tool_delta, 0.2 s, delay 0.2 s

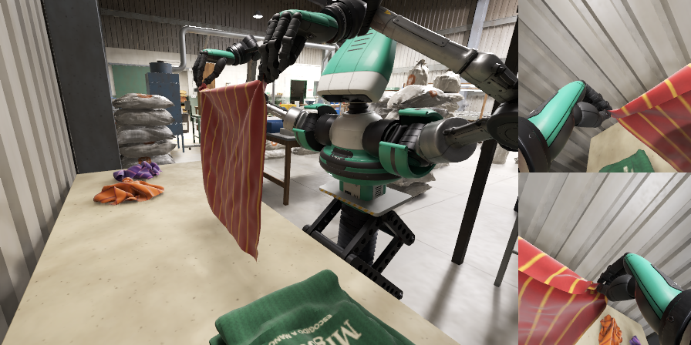R -175 -35 813, -43 86 -26, -74 -50 -45, 0, tips 16 39 125, 21 52 126, 4 48 126, -13 47 121, -28 49 109. L 15 -34 466, -45 87 -22, 78 50 38, 0, tips 14 -44 124, 22 -52 126, 4 -43 124, -13 -47 122, -28 -49 109. Base. Camera 1268, 0 29 96, 100 -1 0

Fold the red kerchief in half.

R500500500t504540478i498479489m501487493r500500500l500500500 L500500499500500500500t506464479i497524488m502507496l500500500 B500500500
